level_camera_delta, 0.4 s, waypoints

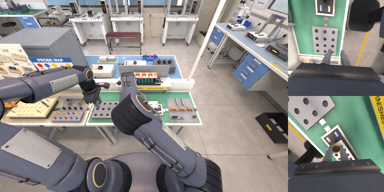R -87 598 437, 0 100 0, 50 0 86, 23. L -271 511 368, 0 100 0, 0 0 -100, 30. Base. Head 0 50. Camera 697, 0 77 64, 100 0 0

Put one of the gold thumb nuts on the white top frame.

R500502500500496500511 L500500500 B500500500
